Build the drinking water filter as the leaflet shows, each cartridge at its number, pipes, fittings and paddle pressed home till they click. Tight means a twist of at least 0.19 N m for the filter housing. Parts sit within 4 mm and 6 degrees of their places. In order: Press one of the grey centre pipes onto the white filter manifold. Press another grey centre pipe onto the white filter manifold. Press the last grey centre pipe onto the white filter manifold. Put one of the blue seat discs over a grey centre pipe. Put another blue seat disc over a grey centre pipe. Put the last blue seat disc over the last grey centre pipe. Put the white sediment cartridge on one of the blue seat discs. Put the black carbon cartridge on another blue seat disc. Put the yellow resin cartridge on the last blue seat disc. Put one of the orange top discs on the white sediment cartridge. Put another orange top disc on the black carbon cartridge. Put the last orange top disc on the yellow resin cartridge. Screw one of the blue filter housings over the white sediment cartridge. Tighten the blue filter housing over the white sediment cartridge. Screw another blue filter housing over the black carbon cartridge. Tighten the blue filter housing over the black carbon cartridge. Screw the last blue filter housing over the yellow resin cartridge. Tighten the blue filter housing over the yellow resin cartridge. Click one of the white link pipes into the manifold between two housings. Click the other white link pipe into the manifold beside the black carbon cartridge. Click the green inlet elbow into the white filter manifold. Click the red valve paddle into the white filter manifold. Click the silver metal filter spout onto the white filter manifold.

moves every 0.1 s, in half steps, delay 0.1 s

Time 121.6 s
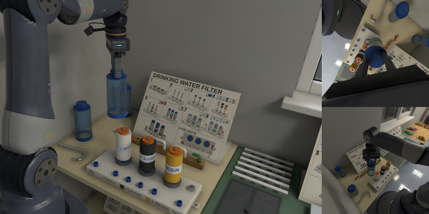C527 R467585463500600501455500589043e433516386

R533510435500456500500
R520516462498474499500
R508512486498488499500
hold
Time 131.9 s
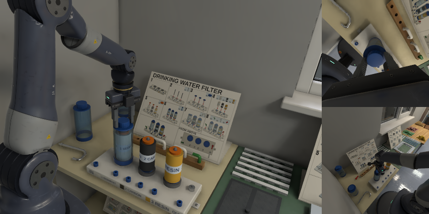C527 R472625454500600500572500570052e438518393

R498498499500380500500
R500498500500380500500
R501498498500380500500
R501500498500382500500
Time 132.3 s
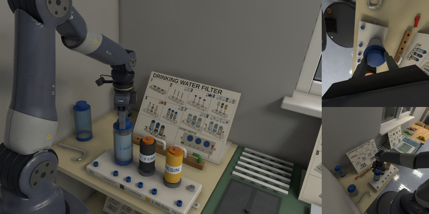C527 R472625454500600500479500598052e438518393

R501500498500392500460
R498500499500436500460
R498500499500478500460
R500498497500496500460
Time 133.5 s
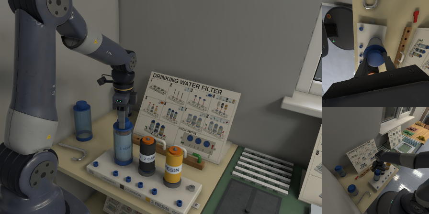C527 R472625454500600500522500598043e438518393

R500500500501620498500
R500500500501618498500
R502500501501618498500
R502500501500620497500
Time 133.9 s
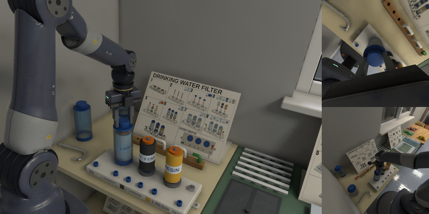C527 R472625453500600500590500544043e438518393

R502500501500620497500
R502500501500618497500
R503500502500618497500
R504500501500620497500
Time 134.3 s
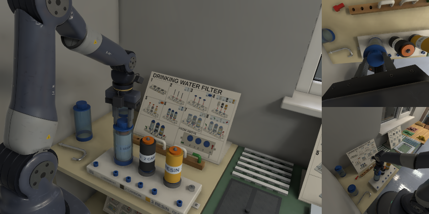C527 R472625454500600500585501447043e438518393

R504500501500618497500
R504500501498618499500
R504500501498618499500
R506500499498618499500
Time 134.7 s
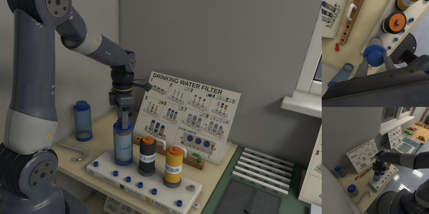C527 R471625454500600501512501401043e438518393

R504500498498618499500
R504500498498620499500
R504500498498620499500
R504500498498620499500
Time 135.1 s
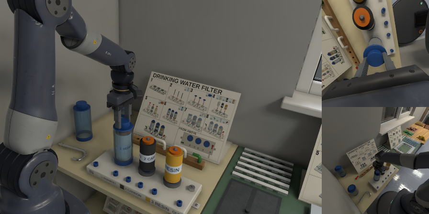C527 R472626454500600501430501428043e438518393

R504500498498618499500
R502500497498618499500
R502500497500610500500
R502500497500566500500
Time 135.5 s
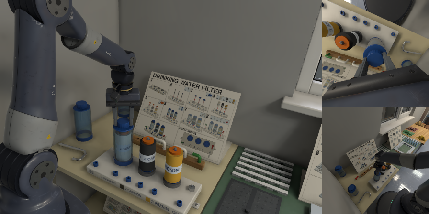C527 R472626454500600501400500509043e438518393

hold
hold
R501498496499500502510
R501498496499500502509
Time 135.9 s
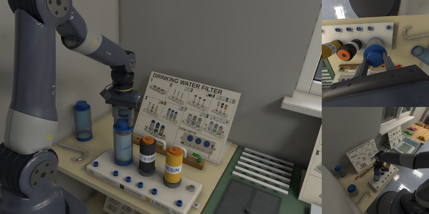C527 R472626454500600501404500527043e438518393

hold
hold
hold
R500500500500468500500
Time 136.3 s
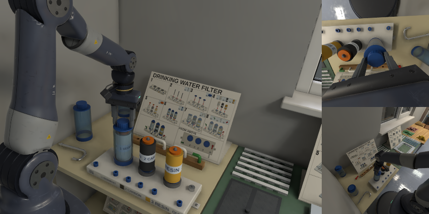C527 R472626454500600500404500527052e439518393

R500500500500420500500
R501500498500390500500
R501500498500384500500
R501498498500382500500
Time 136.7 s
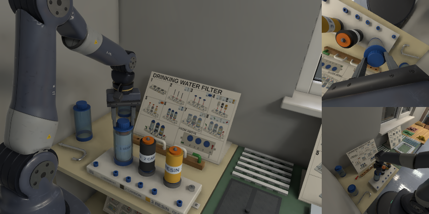C527 R472626454500600500410500457052e439518393

R500498500500380500500
R498500499500380500500
R500500497500380500500
R501498498499382502500
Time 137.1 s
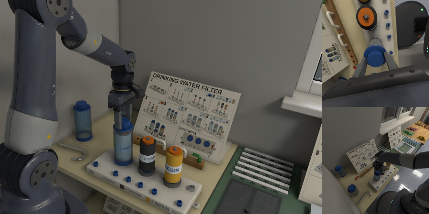C527 R472626454501600500477500403052e438518393

R501498498499382502500
R501500498500382500500
R501500498500380500500
R500500500499382502500
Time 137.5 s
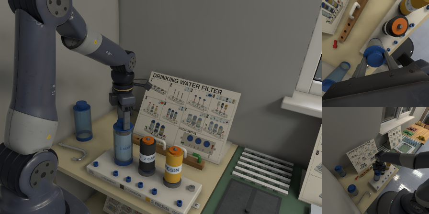C527 R472626454501600500561500421052e438518393

R500500500499380502500
R500498497500380500500
R500498497500380500500
R500500500500382500500
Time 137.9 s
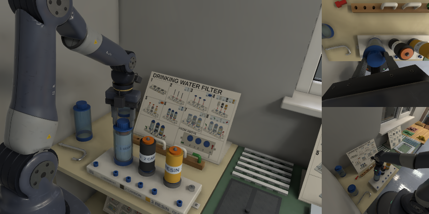C527 R472625454501600500600499500052e438518393

R500500500500382500500
R501498498499380502500
R501498498499382502500
R500500500500382500500
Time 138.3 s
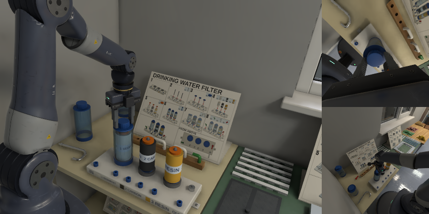C527 R472626454500600500563500577052e439518393

R498500499500380500500
R500500497500382500500
R501500498500382500500
R501498498500380500500
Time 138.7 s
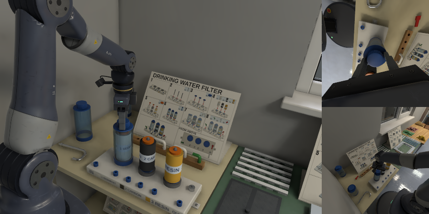C527 R472626454500600500479500598052e438518393

R500498500500382500460
R500498500500412500460
R501500498500460500460
R500500497500490500490
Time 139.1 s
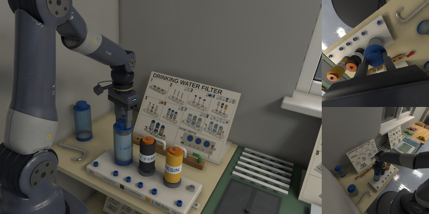C527 R472626454501600500426500567043e438518393

R500500497500500500490
R501500498500532500490
R501500498500580500500
R500500497500610500500
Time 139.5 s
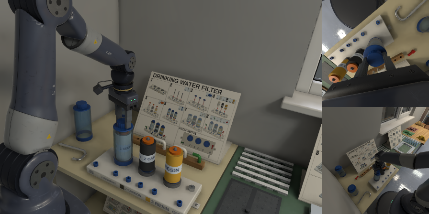C527 R472626454501600500447500585043e438518393

R500500497500616500500
R501500498500618500500
R501500498501620498500
R501500498501618498500
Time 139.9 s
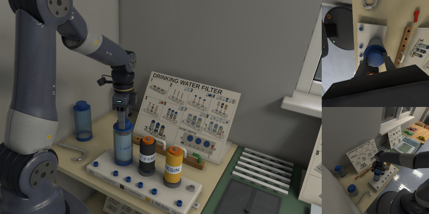C527 R472626454500600500533500595043e439518393

R500500500501620498500
R500500500501618498500
R500500500501618498500
R502500501501618498500
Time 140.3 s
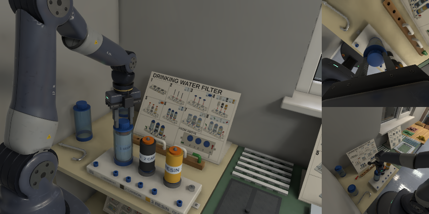C527 R472626454499600500590501543043e439518393

R502500501500618497500
R503500500500618497500
R503500500500616497500
R503500500500618497500
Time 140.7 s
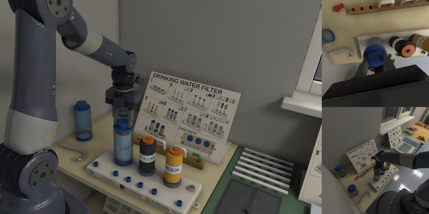C527 R472626454499600500591501458043e439518393

R503500500500620497500
R503500500498618499500
R503500500498618499500
R503500500498618499500
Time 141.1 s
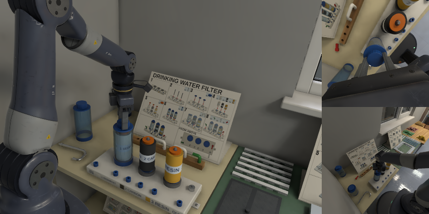C527 R472626454499600501524501403043e439518393

R504500498498620499500
R504500498498618499500
R504500498498618499500
R504500498497620500500
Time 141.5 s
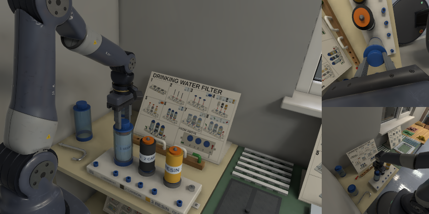C527 R472626454500600501430501429043e438518393

R502500497497618500500
R502500497497616500500
R502500497499620502500
R502500497499588502500
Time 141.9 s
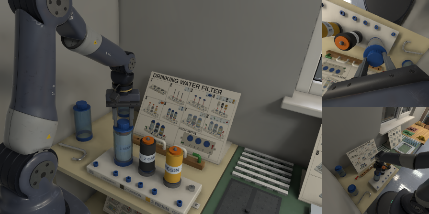C527 R472626454501600501400501510043e438518393

R502500497499540502500
hold
hold
R501500498500500500500
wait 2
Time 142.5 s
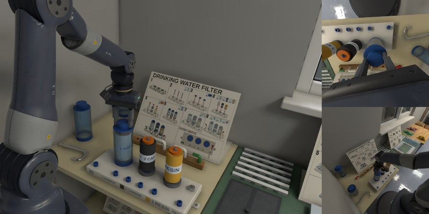C527 R472626454501600501404501528043e438518393

hold
R501500498500500500500
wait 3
R501500498500500500510
R501500498500500500509
hold
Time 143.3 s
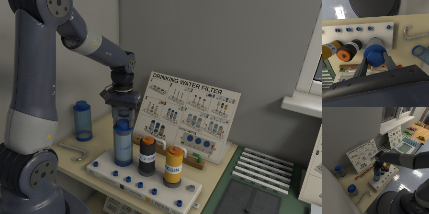C527 R472626454501600501404501528052e439518393

hold
R498498499500498500500
R500498497499464502500
R500500497499420502500
R501500498500398500500
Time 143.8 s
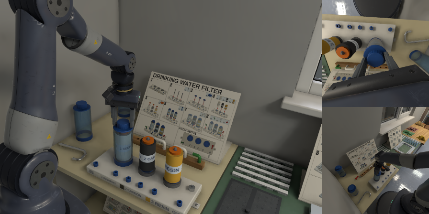C527 R472626454500600500400500500052e439518393

R501500498500390500500
R501498498500388500500
R501498498500388500500
R501500498500390500500
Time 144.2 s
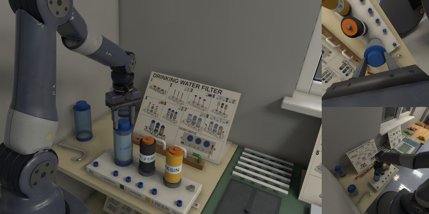C527 R472626454501600500426501433052e439518393

R500500500499390502500
R498500499499390502500
R498498499500390500460
R501498498500422500460
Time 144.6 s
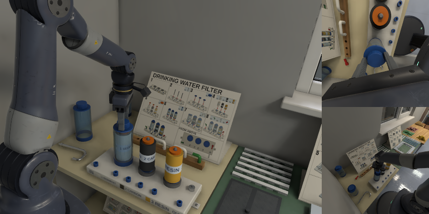C527 R472626454500600500510500400051e439518393

R501500498500466500460
R501500498500492500490
R501500498500502500490
R501500498500528500490
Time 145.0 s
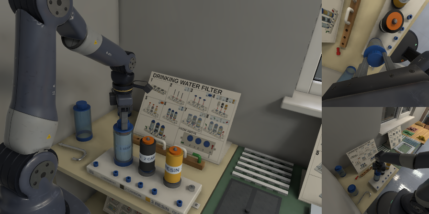C527 R472626454500600500524500403043e439518393

R501500498500562500500
R501500498500582500500
R501500498500586500500
R501500498500588500500
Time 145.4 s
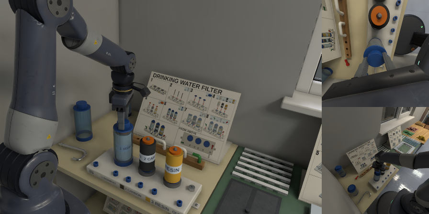C527 R472626454500600500478500402043e439518393

R501500498500586500500
R501500498500576500500
R501500498500562500500
R501500498500556500500
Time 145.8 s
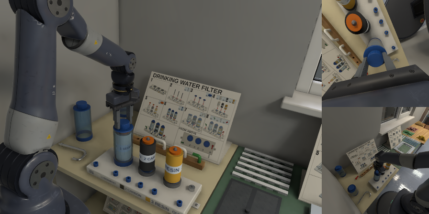C527 R472626454500600500423500436043e439518393

R501500498501554498500
R501500498501552498500
R503500500501552498500
R503500500501538498500
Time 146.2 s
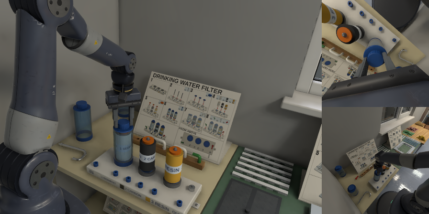C527 R472626454500600500406500466043e439518393

hold
hold
R503500500501502498513
hold
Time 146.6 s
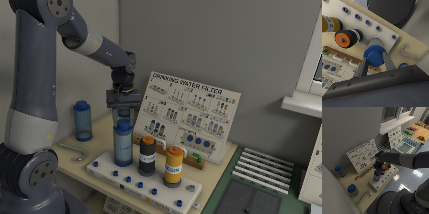C527 R472626454500600500403500477044e439518393

hold
hold
hold
R498484499
R497462500500498500506
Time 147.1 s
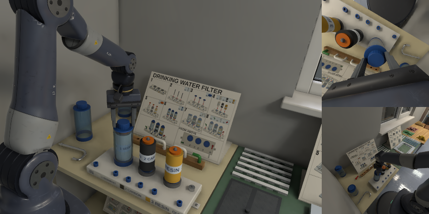C527 R472626454500600500403500478056e438518392

R492464507500484500500
R485484513500468500500
R474496523499450502500
R467498533500432500500
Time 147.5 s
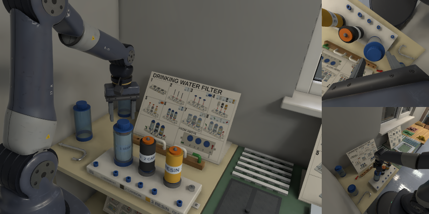C527 R470621455500600500406501466062e437517391

R463500537500424500500
R460500538500420500500
R460500538500420500500
R460500538500420500500
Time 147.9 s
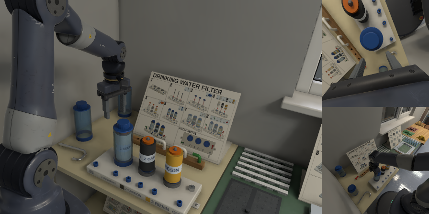C527 R461620464501600500444501417062e435519396

R460500538499420502500
R460498538500420503500
R460498538502420501500
R460498538500420500500
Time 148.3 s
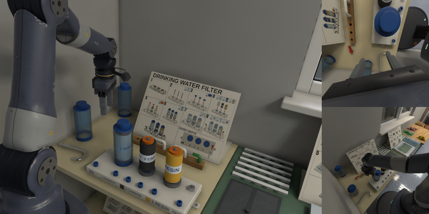C527 R453621472500600500494500400062e434520401

R460500538500422500500
R460500538502422501500
R460500538500420503500
R462498536499420502500
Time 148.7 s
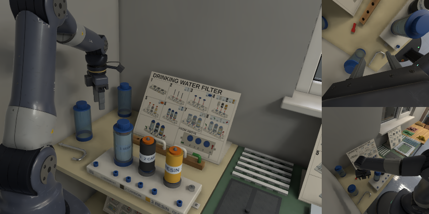C527 R444621481501600500552500414062e432522406

R460498538500418500500
R460498538500420500500
R460500538500420500500
R460500538502420501500
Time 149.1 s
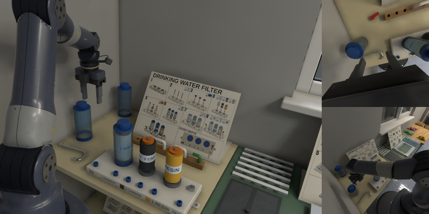C527 R435621490500600500594499466062e428526414

R460498538502420501500
R462498536500420500500
R465498531500428500500
R471500528500438500500
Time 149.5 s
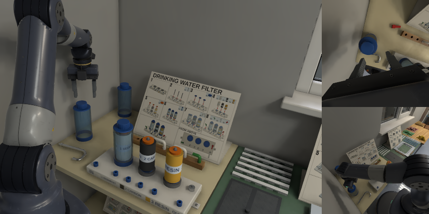C527 R426621498501600500597500525062e425529420

R480516520500458500500
R491538508500480500500
R499536502502492501500
hold
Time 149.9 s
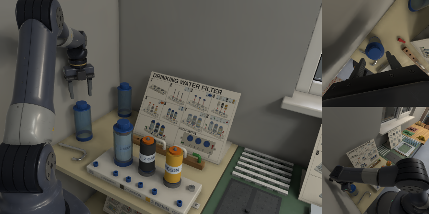C527 R422626502501600500587500550062e424533425

hold
hold
hold
hold
R501506496
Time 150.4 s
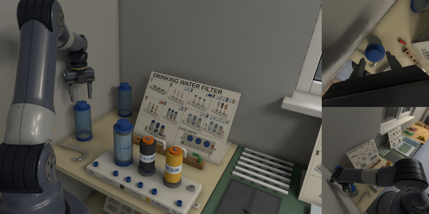C527 R422627502500600500586500550062e424533425

R499516494
R498524496
R500526497
R500524497
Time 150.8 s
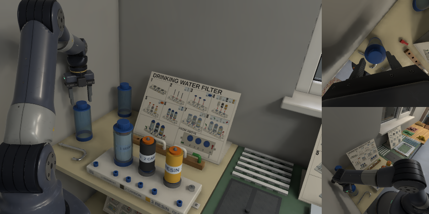C527 R422631502500600500587500550062e424533426

R501518498
R501510498
hold
hold
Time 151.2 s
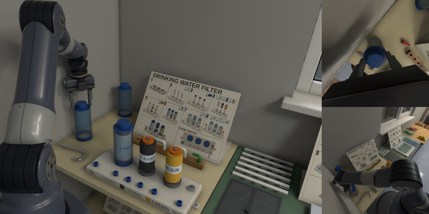C527 R422635502500600500587500550062e424535427

R501498498500500500460
R501498498500500500460
R500498497500500500460
R501498496500500500460
R502498497500500500460
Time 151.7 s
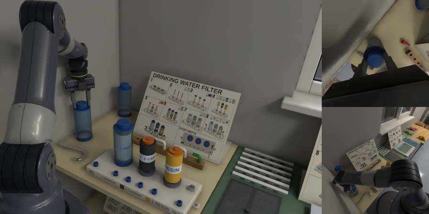C527 R422635502500600500587500550043e424535427

R501498498500500500490
R501498498500500500490
R501498498500500500490
hold
hold
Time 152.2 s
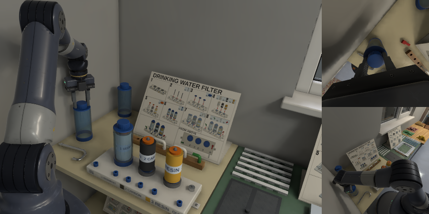C527 R422635502500600500587500550043e424535427

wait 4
R501496496
hold
hold
R501498498
hold
R501494498
R501482498
